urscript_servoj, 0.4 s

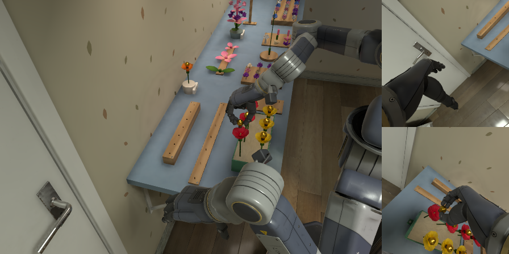R joints 17 79 -85 111 45 -90 75, 429 24 231, 0 0 -100, 97 25 0, 17, tips 15 31 124, 23 64 125, 6 63 125, -10 40 64, -21 39 57. L joints 90 52 -37 119 67 -111 -4, 334 422 303, 0 0 -100, -100 0 0, 96, tips 15 12 123, 21 -106 124, 4 -106 125, -13 -107 122, -28 -104 102. Torso joints 590. Base. Camera 148 676 872, 43 -59 -69, -84 -54 -6
servoj([0.2933, 1.3754, -1.4775, 1.9370, 0.7887, -1.5751, 1.3153]) # right
rq_move(209) # right
set_thumb([0.015, 0.031, 0.124]) # right
set_index([0.023, 0.064, 0.125]) # right
set_middle([0.006, 0.063, 0.125]) # right
set_ring([-0.010, 0.040, 0.064]) # right
set_little([-0.021, 0.039, 0.057]) # right
servoj([1.5731, 0.9011, -0.6379, 2.0703, 1.1677, -1.9440, -0.0689]) # left
rq_move(0) # left
set_thumb([0.015, 0.012, 0.123]) # left
set_index([0.021, -0.106, 0.124]) # left
set_middle([0.004, -0.106, 0.125]) # left
set_ring([-0.013, -0.107, 0.122]) # left
set_little([-0.028, -0.104, 0.102]) # left
set_torso([0.590])
set_base([0.000, 0.000, 0.0000])

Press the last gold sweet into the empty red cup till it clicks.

servoj([0.3120, 1.3163, -1.5493, 1.9739, 0.6733, -1.5333, 1.3695]) # right
rq_move(219) # right
set_thumb([0.015, 0.034, 0.124]) # right
set_index([0.023, 0.063, 0.125]) # right
set_middle([0.006, 0.062, 0.125]) # right
